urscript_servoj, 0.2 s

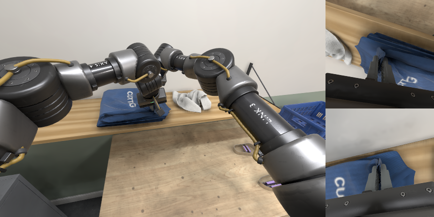R joints 108 6 -124 40 -47 17 -36, 838 -172 561, 60 11 -79, -4 -99 -17, 7. L joints 109 -14 -95 61 -71 -6 162, 635 -139 561, 50 -20 -84, 13 98 -16, 9. Torso joints 938. Base. Head -17 34. Camera 135 -26 905, 79 -24 -56, -29 -96 0
servoj([1.8889, 0.0991, -2.1696, 0.7003, -0.8138, 0.2988, -0.6354]) # right
rq_move(239) # right
servoj([1.9069, -0.2502, -1.6603, 1.0702, -1.2451, -0.0986, 2.8311]) # left
rq_move(234) # left
set_torso([0.938])
set_base([0.000, 0.000, 0.0000])
set_head([-0.2989, 0.6000])

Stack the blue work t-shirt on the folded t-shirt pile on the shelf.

servoj([1.8902, 0.0947, -2.1842, 0.7129, -0.8279, 0.2658, -0.6313]) # right
rq_move(245) # right
servoj([1.9142, -0.2963, -1.6668, 0.9659, -1.2845, -0.0114, 2.7803]) # left
rq_move(243) # left
set_base([0.000, 0.000, -0.0005])
set_head([-0.2971, 0.6016])
